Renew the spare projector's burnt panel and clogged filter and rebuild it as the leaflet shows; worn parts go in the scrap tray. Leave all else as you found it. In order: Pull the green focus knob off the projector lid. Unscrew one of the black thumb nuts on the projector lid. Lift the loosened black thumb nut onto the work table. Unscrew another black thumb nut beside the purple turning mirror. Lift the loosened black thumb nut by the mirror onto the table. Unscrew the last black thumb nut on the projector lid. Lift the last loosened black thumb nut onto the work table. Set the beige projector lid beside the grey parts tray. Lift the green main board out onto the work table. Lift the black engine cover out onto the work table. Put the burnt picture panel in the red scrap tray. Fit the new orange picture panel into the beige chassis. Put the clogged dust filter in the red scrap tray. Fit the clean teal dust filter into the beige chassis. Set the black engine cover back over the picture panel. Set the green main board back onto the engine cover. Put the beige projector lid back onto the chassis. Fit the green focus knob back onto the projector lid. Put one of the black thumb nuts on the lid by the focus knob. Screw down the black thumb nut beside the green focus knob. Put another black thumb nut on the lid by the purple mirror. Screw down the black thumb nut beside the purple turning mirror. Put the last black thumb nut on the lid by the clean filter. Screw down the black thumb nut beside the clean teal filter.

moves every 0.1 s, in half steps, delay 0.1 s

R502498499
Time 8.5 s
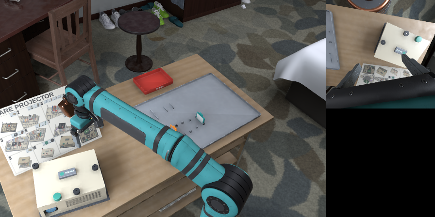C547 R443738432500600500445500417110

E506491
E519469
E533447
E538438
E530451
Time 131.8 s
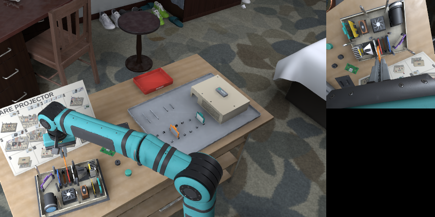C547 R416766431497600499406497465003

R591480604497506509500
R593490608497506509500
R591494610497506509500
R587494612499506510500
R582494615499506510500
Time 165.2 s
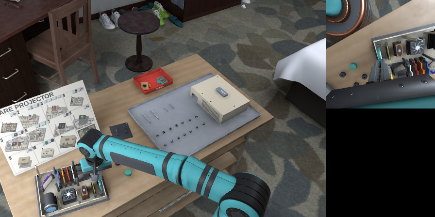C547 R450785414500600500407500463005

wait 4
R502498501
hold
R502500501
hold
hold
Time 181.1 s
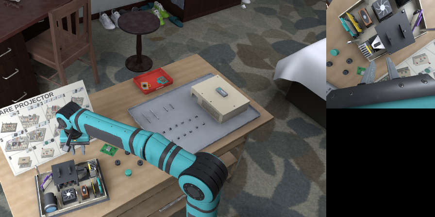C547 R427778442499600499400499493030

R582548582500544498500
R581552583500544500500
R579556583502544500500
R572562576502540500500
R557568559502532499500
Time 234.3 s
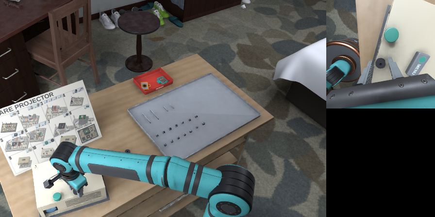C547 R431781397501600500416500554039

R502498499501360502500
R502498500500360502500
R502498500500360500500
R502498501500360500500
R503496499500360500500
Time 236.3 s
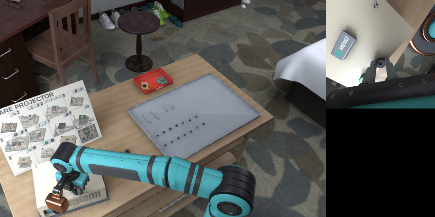C547 R431781397500600500593500463025

R503498501498640501500
R503498500500642500500
R503498499500642500500
R503498499500642500500
R502498498500640500500
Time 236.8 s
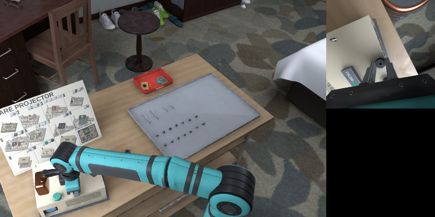C547 R431781397500600500516500401025

R502498500500640500500
R502498499498640501500
R502498499498640501500
R502498499498640501500
R501498498499642502500
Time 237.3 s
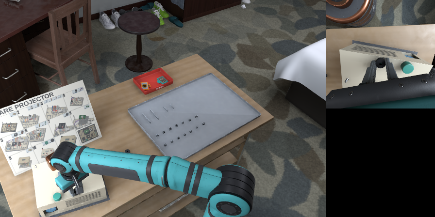C547 R431782397500600500423500436025

R501498498499642502500
R502498499499642502500
R502498498500640502500
R502498498500640502500
R501498497500640500500
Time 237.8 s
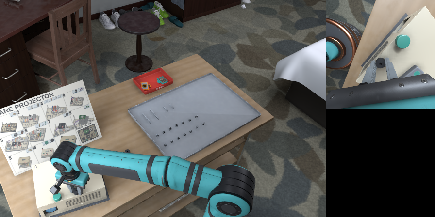C547 R432782397500600500406500535025

R501498497500640500500
R501498499500640500500
R501498498500634500500
R501498498500596500500
hold
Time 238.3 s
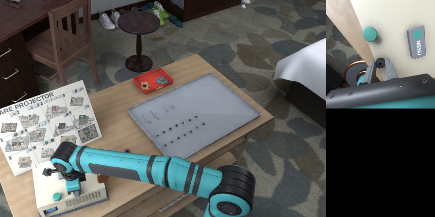C547 R432782397500600500482500598025

hold
hold
hold
R500498500500454500515
R500498500500408500500
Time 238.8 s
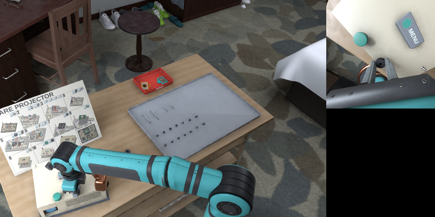C547 R432782397500600500504500600025

R500498500500372500500
R502498498500362500500
R503496499502362501500
R503498499502362501500
R503498500501362501500
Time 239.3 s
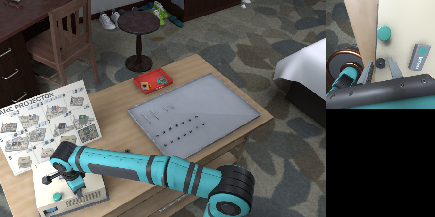C547 R431782397500600500429500571040

R502498499500360500500
R502498499500360500500
R502498500500360500500
R502498500500362500500
R502496499500362502500
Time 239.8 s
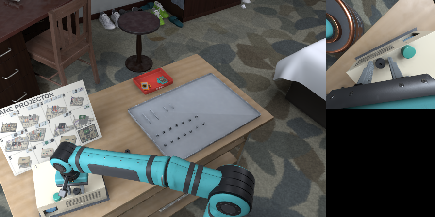C547 R431782397500600500403500476040

R503496499499362502500
R503498500499362502500
R503498500500362500500
R503498501500362500500
R502498499500360500500
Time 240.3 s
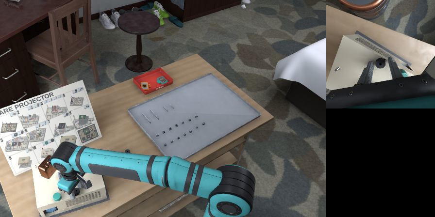C547 R432782397500600500470500405040

R502498500500360500500
R502498500500362500500
R502498501500362500500
R503498499500362500500
R503498500500360500500
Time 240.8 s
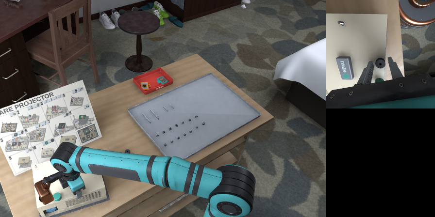C547 R432782397500600501566500425040

R502498499500362500500
R502498499499362498500
R500498500500362498500
R502498500500360498500
R502498500500360500500
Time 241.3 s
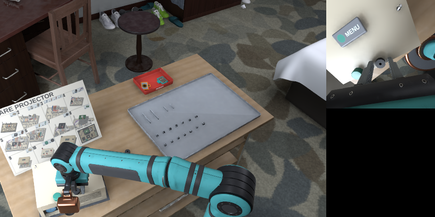C547 R432782397500600500598500518040

R503496499500368500500
R503496499500408500500
R501498499500460500472
R502498499500530500500
R502498499500586500500
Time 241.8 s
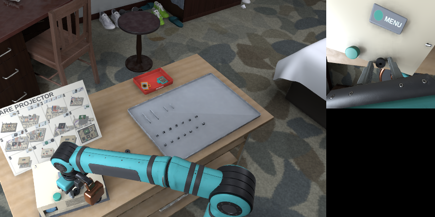C547 R432782397500600500555500584034

R502498499500624500500
R501498501500636500500
R502498501500640500500
R502498501500640500500
R502498500500640500500
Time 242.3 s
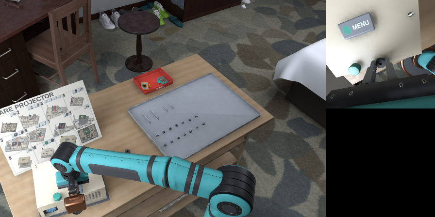C547 R432782397500600500598500519024

R502498500500638500500
R502498500500638500500
R503498501500638500500
R503498500498640501500
R503498500499640501500
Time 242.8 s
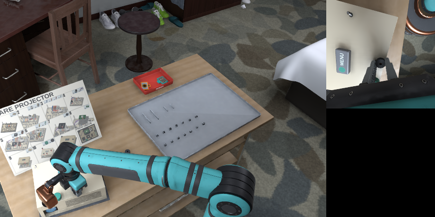C547 R431782397500600500567500426024

R503498499499638502500
R504498499500638500500
R504498498500638500500
R504498500500640500500
R504498499500640500500
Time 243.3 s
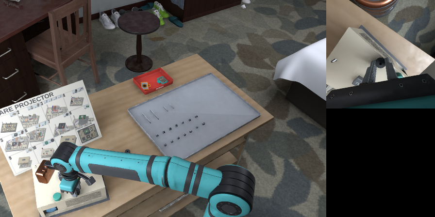C547 R431782397500600500471500404024

R504498498500638500500
R503498497500638500500
R504498498499638502500
R503498499499640502500
R502498499500640500500
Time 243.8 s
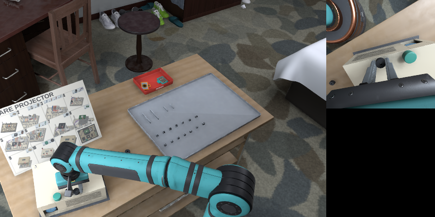C547 R431782397500600500403500476024

R502498498500640500500
R502498498500634500500
R501498497500608500500
R502498499500460500500
hold
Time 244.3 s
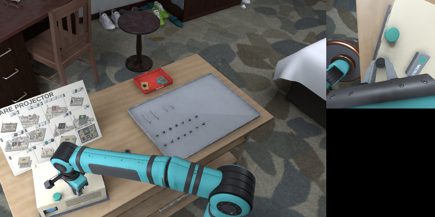C547 R432782397500600500425500566024

hold
hold
hold
R502498499501496502517
hold
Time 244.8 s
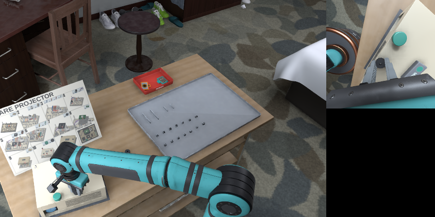C547 R432782397500600500408500539023

hold
hold
hold
hold
hold
hold
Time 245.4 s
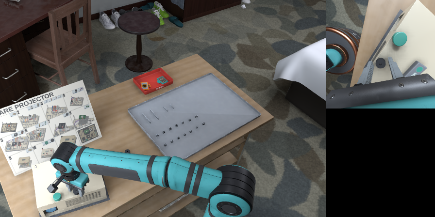C547 R432782397500600500408500538040

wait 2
R508466508500496500500
R515438520500486500500
R534430551500466500500
R552450581500444500500
R568482604500428500500
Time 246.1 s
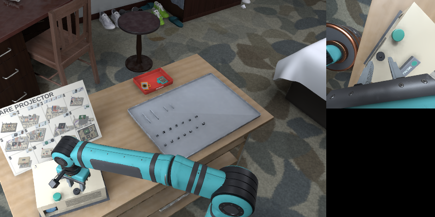C547 R434774400500600500405499531040

R575504612500420500500
R578518614500418500500
R579524614502418500500
R578528615502418498500
R578528617502418499500
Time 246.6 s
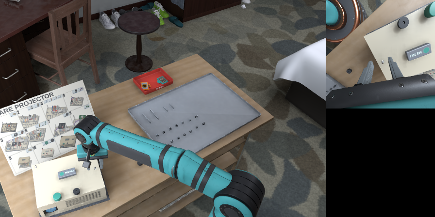C547 R448774423499600499403499475040

R577528616503418499500
R578528617502418501500
R577530613502420501500
R575538611501422499500
R567558601502428499500
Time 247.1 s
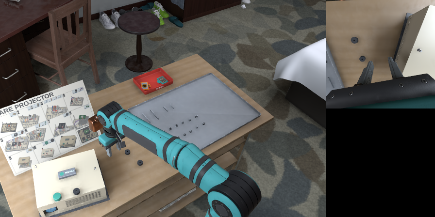C547 R464780448499600499434499425040

R558580584502440499500
R539594556502460499500
R522592530502478499500
R508564510
hold
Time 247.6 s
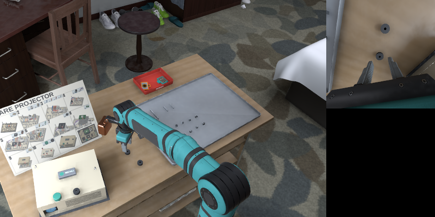C547 R475796464500600499468499405040

hold
R501498497
hold
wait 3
R499498496
hold
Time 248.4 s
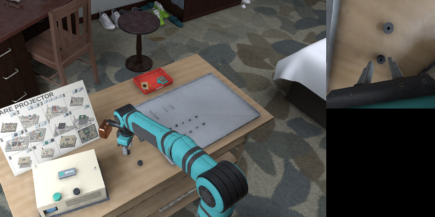C547 R475801464500600500469500405040

hold
hold
hold
R502518499
R501536497
R499538498
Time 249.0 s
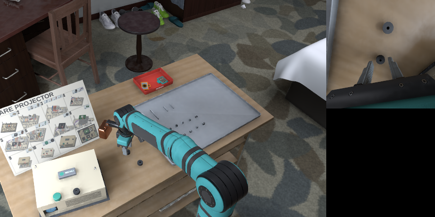C547 R475802464500600500469500405040

R499522498
hold
hold
R501498497500500500472
hold
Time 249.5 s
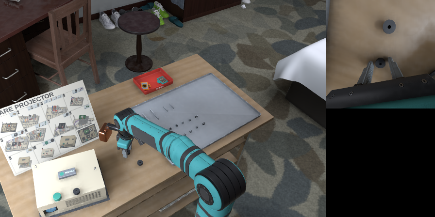C547 R475806464500600500469500405040

hold
hold
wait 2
R502474499
R499444498
R494406496500494500500
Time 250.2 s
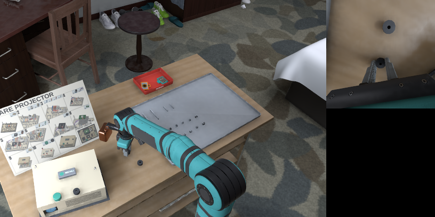C547 R475805464500600499469499405024

R484382490500484500500
R458382480500462500500
R430394466500436500500
R403424452500412500500
R386448446500396500500
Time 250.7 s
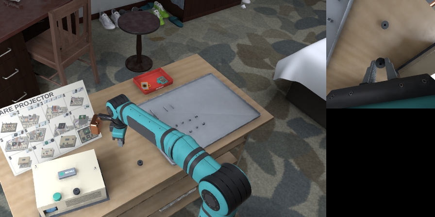C547 R467782460500600500494500400024

R379468441498388500500
R374480440498386502500
R373484439497384501500
R374486439499384502500
R374486440499384502500
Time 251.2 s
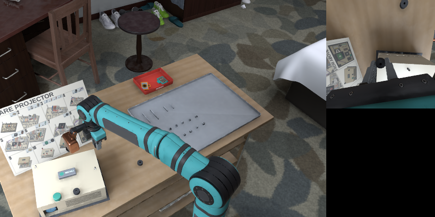C547 R441776448501600500569500428024

R373484438499384501500
R373484440498384501500
R374486439498384501500
R374486439498384500500
R374486439500384500500
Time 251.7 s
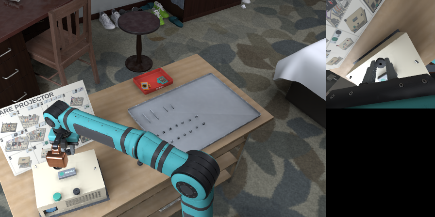C547 R414773436501600500600499505024

R375490441500384502500
R380498443499388502500
R403516452499410502500
R431530465499436502500
R465526482500464500500
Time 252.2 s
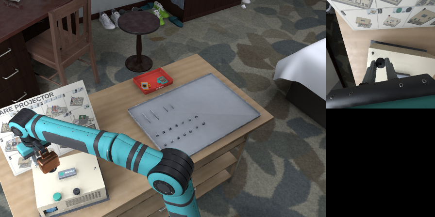C547 R389774424501600500567500574024

R486512493
R499502498
hold
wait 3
R504496502
hold
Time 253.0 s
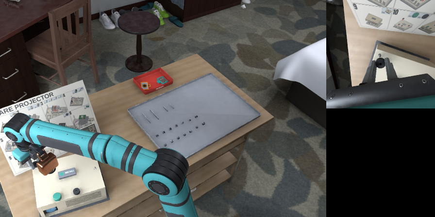C547 R386776423501600500559500581024

hold
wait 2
R501498502
R498502504
R496504505
R494504505
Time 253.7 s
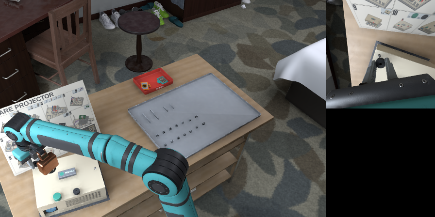C547 R386777423501600500559500581024

R494504505
R494504505
R496508505
R498508504
R500510503
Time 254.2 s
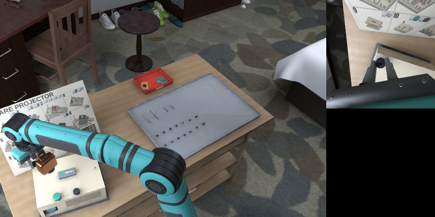C547 R384778424501600500559500581024

R500510500
R502510499
R502514499
R503510500
hold
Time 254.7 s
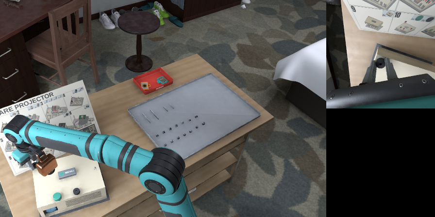C547 R384781424501600500559500581024

hold
R501500502498542501500
R501500502498584501500
R501500502500616500500
R501500501500624500500
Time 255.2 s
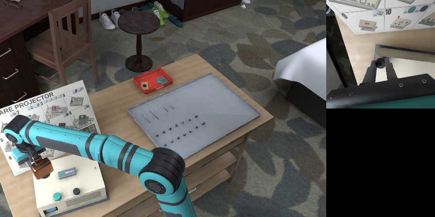C547 R384781424500600500579500561023

R502500501500626500500
R500500500500628500500
R500500500500628500500
R500500500500628500500
R500500500500628500500
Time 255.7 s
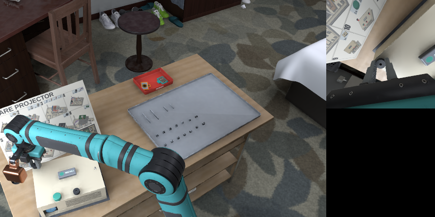C547 R384781425500600499596499474023

R501500502502628499500
R501500502502628499500
R501500501500628500500
R500500503502628501500
R499500502502620501500
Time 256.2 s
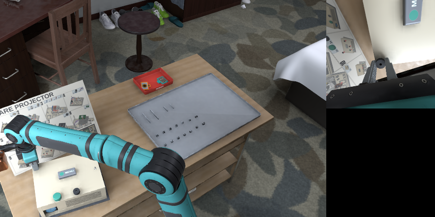C547 R384781424500600499536499407023

R499500502502586501500
R500500502500538500517
R500500502500470500500
R502500500500412500500
R504496498502376502500
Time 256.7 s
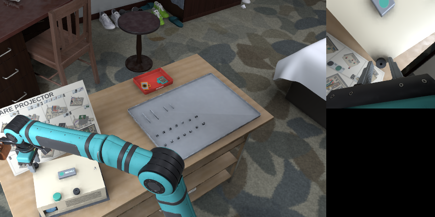C547 R384782425500600499503499400040

R504494498502362502500
R502496501499360502500
R502496501500358500500
R501498501500358500500
R503496500500358500500
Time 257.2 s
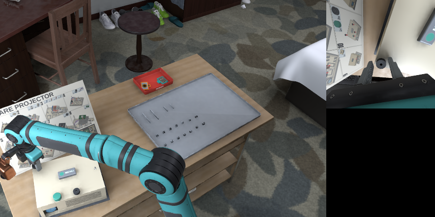C547 R384782425500600500586500449040

R503496501500360500500
R502496500500368500500
R502496500500406500500
R502496498500458500472
R502498501501530498500
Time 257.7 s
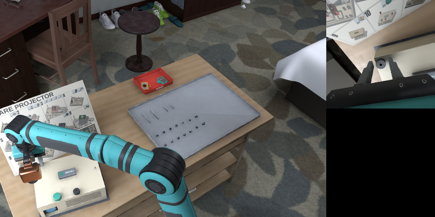C547 R384781425500600500593501537040

R502498501501588498500
R502498501500626500500
R502498500500640500500
R502498500500642500500
R502498500500642500500
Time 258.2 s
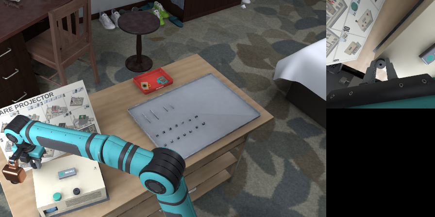C547 R384781425500600500595500469025

R500498500500640500500
R500498500500642500500
R500498500500640500500
R500498500500634500500
R500498500500594500500
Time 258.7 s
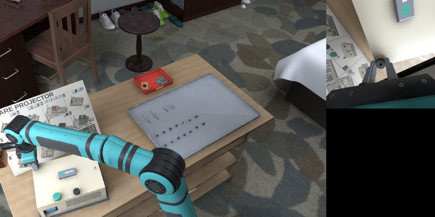C547 R384781425500600500521500402025

R500498502500542502515
R500498502500470502500
R502498502500412502500
R504496500500376500500
R502496498500362500500
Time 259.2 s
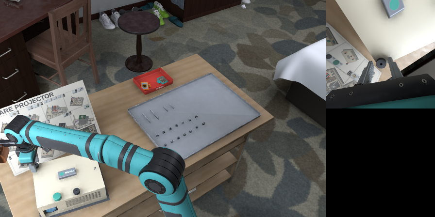C547 R384782425500600500521500402040

R503496499500360500500
R502498501500358500500
R503498500500358500500
R503498500500358500500
R502498499500360500500
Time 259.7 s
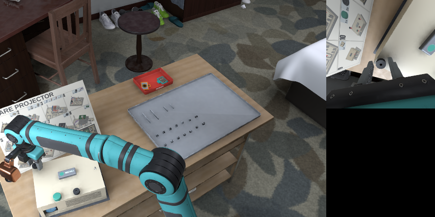C547 R384781425500600500595500468040

R502496500500368500500
R502496500500406500500
R502498500500458500472
R502498501500530500500
R502498501500588500500
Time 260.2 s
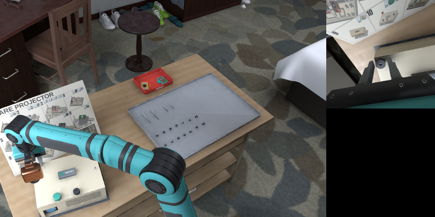C547 R384781425500600500593500537026

R502498501500626500500
R502498500500638500500
R502498500500642500500
R502498500500642500500
R500498500500640500500
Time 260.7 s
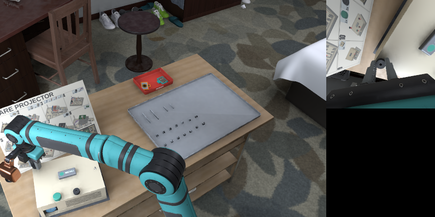C547 R384781425500600500586500450024

R500498500500640500500
R500498500500640500500
R500498500500634500500
R499498502499594502500
R502498502500550502500
